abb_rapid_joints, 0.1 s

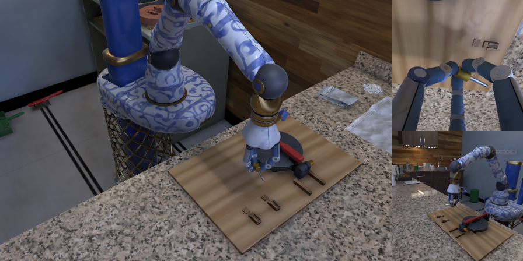R joints 25 32 14 84 -9 65 23, 558 -140 957, 1 -1 -100, 84 -54 2, 9, tips 0 -8 146, 13 8 146, -13 7 146. Torso joints 482. Base. Camera 842 -675 1583, -51 55 -66, 73 68 1
MoveAbsJ [25.4,31.7,14.5,83.9,-8.9,64.6,23.0], vmax, fine, tool0;
g_MoveTo 9.2;
Set_thumb [0.0,-8.1,145.9];
Set_index [13.2,7.6,146.3];
Set_middle [-12.8,6.7,146.4];
Set_torso [482.1];
Set_base [0.0,0.0,0.0];

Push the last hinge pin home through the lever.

MoveAbsJ [19.3,26.1,12.2,92.7,-6.5,61.6,41.6], vmax, fine, tool0;
g_MoveTo 0.0;
Set_thumb [0.0,-5.0,144.4];
Set_index [4.4,5.3,142.3];
Set_middle [-4.7,4.2,143.0];
Set_base [-0.1,-0.1,0.0];
